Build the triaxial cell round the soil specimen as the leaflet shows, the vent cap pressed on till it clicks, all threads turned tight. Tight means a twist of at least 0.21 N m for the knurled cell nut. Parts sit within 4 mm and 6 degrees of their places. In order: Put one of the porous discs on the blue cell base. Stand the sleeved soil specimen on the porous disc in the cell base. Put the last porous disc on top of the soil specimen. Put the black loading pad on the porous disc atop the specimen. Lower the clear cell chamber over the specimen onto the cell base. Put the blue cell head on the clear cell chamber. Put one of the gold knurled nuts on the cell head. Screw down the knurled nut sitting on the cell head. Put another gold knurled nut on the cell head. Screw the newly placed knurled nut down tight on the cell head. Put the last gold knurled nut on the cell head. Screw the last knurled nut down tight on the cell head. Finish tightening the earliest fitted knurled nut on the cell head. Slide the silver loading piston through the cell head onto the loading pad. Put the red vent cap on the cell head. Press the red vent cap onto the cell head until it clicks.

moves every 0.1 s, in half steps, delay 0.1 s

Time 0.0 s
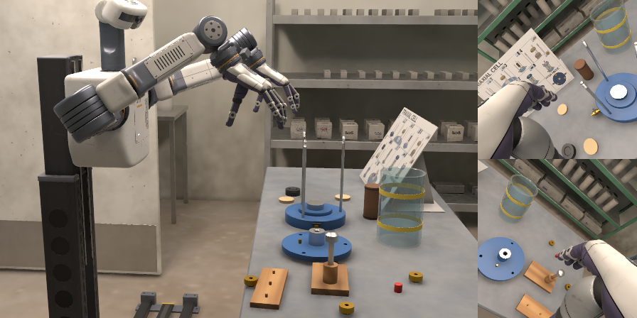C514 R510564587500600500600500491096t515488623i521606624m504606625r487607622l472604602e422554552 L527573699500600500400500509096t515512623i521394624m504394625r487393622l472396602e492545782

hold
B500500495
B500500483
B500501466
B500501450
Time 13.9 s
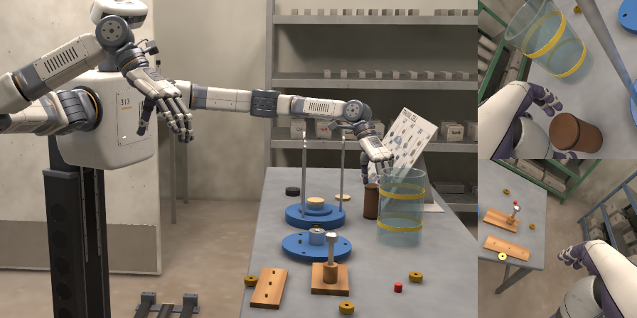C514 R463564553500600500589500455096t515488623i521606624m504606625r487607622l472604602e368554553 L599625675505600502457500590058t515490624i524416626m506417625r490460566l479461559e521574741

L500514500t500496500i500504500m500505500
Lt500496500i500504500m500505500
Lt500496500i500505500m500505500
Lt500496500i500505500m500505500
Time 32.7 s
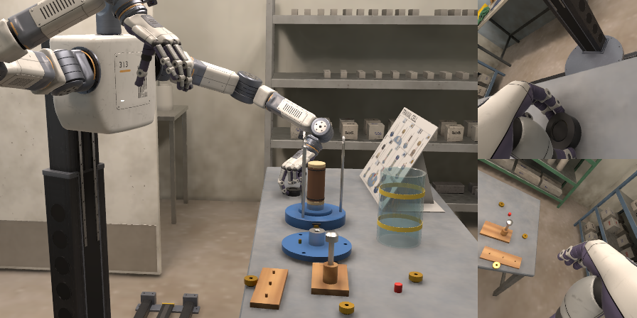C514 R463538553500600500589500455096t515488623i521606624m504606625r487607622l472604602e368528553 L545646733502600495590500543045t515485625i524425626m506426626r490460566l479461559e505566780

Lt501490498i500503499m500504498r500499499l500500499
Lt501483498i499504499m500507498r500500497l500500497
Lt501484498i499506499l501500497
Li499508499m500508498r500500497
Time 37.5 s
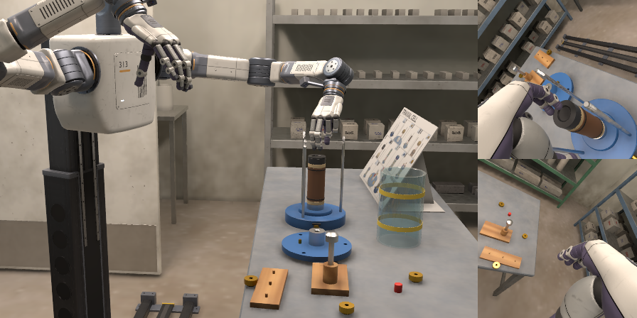C514 R463538553500600500589500455096t515488623i521606624m504606625r487607622l472604602e368528553 L561593677505600497546500589063t515492624i524414626m506414625r490459565l479461559e518550755

L538440574e499468520
L527416550
L514400527
L505402509
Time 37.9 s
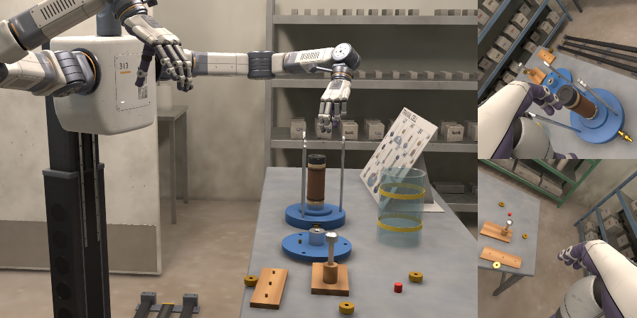C514 R463538553500600500589500455096t515488623i521606624m504606625r487607622l472604602e368529553 L568584689505600497546501589063t515492624i524414626m506414625r490460566l479461559e518545760

L500420500
L500448500
hold
hold
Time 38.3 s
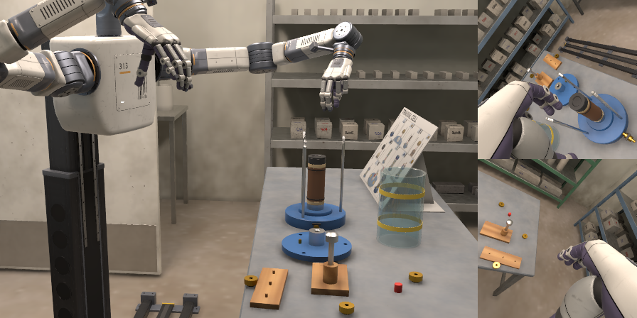C514 R463538553500600500589500455096t515488623i521606624m504606625r487607622l472604602e368529553 L569567691505600497546500589063t515492624i524414626m506414625r490460566l479461559e518539758

hold
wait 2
B502496496
B506485484
L500500497 B513470469
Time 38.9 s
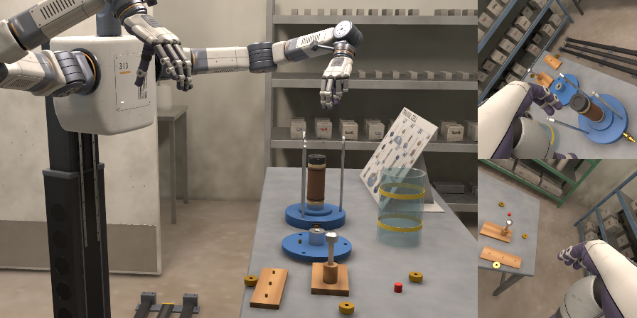C514 R463538553500600500589500455096t515488623i521606624m504606625r487607622l472604602e368529553 L569567690505600497546500589063t515492624i524414626m506414625r490460566l479461559e518538757

B519457455
B522451449
B524453449
B522461457
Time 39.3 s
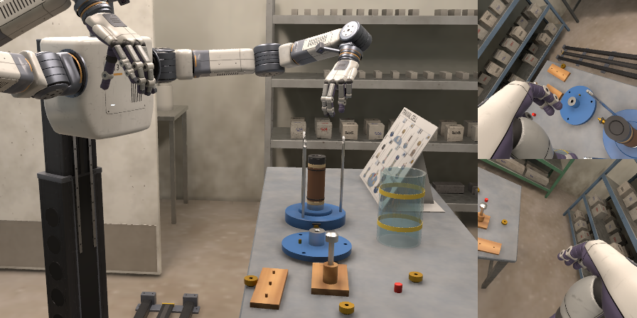C514 R445538529500600500583500445096t515488623i521606624m504606625r487607622l472604602e351529540 L566568653504600497556500583063t515492624i524414626m506414625r490460566l479461559e523538726

B515474471
hold
hold
hold
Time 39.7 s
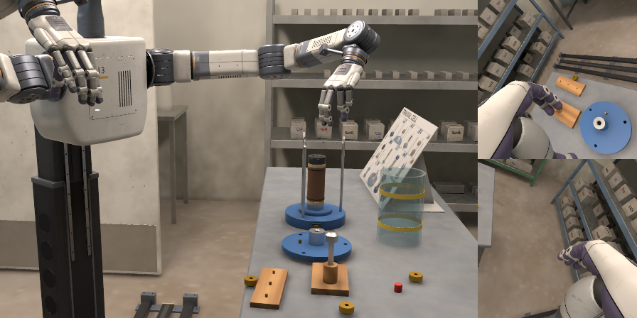C514 R430539510500600501578500438096t515488623i521606624m504606625r487607622l472604602e338529531 L561567623504600497563499577063t515492624i524414626m506414625r490460566l479461559e526538700

hold
hold
hold
hold
